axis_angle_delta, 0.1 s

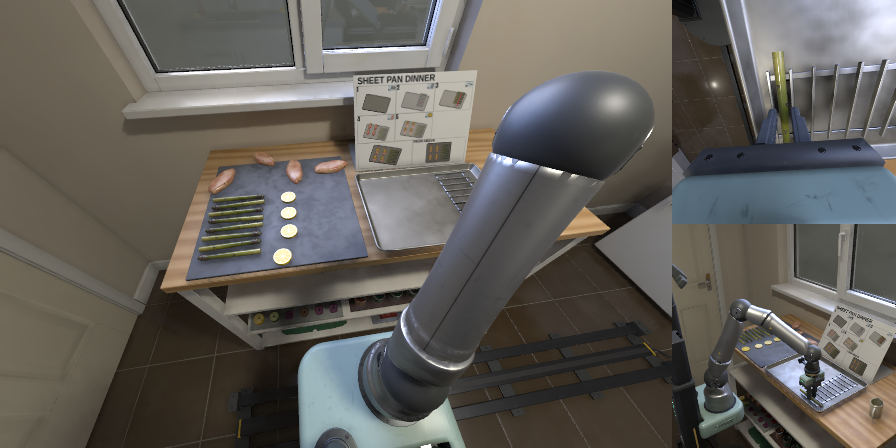R 346 -363 28, 0 0 -100, 100 0 0, 20. Base. Head -8 51. Camera 8 139 518, 63 -9 -77, -15 -99 0

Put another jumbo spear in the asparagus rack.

position: 0.0 0.1 0.9; gripper: 2.8
